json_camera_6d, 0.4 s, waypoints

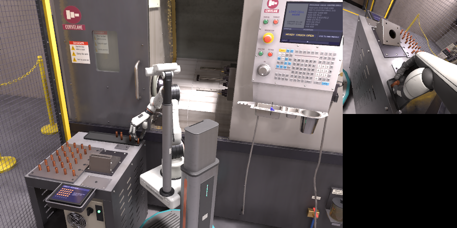R -246 175 1989, -9 93 37, -88 9 -46, 18, tips 22 47 177, 33 86 178, 9 86 178, -14 57 94, -30 55 85. Base. Camera 1863, 1 -92 -40
{"arm": {"position": [-0.246, 0.175, 1.989], "rotation": [0.460, 0.366, -0.809, -0.884, 0.095, -0.459], "gripper": 0.018, "thumb": [0.022, 0.047, 0.177], "index": [0.033, 0.086, 0.178], "middle": [0.009, 0.086, 0.178], "ring": [-0.014, 0.057, 0.094], "little": [-0.030, 0.055, 0.085]}, "base": [0.000, 0.000, 0.000]}

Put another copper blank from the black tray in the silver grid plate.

{"arm": {"position": [-0.246, 0.184, 1.992], "rotation": [0.459, 0.367, -0.809, -0.884, 0.095, -0.459], "gripper": 0.003, "thumb": [0.022, 0.056, 0.177], "index": [0.033, 0.078, 0.178], "middle": [0.009, 0.079, 0.178], "ring": [-0.014, 0.057, 0.094], "little": [-0.030, 0.055, 0.085]}, "base": [0.000, 0.000, 0.000]}
